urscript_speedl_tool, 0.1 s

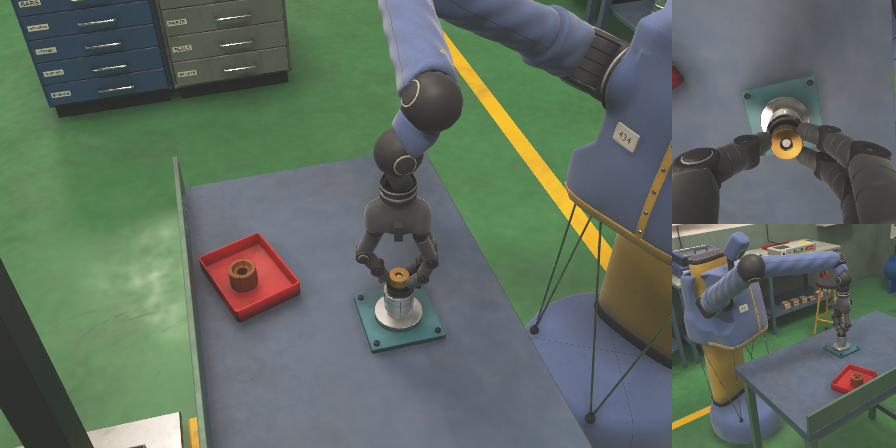R 69 904 896, 1 100 1, 100 -1 -5, 26, tips 0 -24 176, 15 24 177, -15 24 177. Base. Camera 1886, -3 66 75, 100 5 0

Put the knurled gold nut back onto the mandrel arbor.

speedl(in_tool([0.005, 0.000, -0.002, 0.09, -0.01, 1.70]), a=5)
rq_move(236)
set_thumb([0.000, 0.000, 0.000])
set_index([0.000, 0.000, 0.000])
set_middle([0.000, 0.000, 0.000])
set_base([0.000, 0.000, 0.00])
